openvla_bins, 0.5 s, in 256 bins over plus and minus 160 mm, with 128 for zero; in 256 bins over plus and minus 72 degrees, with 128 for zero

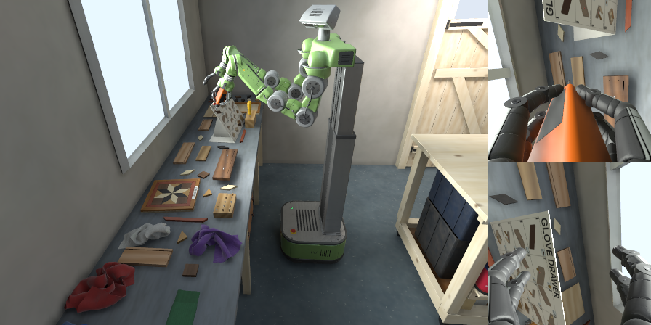R -200 -498 1913, -46 75 47, -86 -51 -3, 118, tips 19 -67 147, 18 67 147, -18 67 147, -18 -67 147. L -144 -366 1690, -39 67 63, 87 49 2, 14, tips 19 15 144, 18 -15 145, -18 -20 146, -18 20 146. Base. Camera 1729, -5 -86 -51

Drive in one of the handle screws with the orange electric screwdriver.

139 181 105 145 81 102 238 128 128 128 128 128 128 128 128 128 128 128 128 112 165 95 128 118 122 0 128 128 128 128 128 128 128 128 128 128 128 128 128 128 128
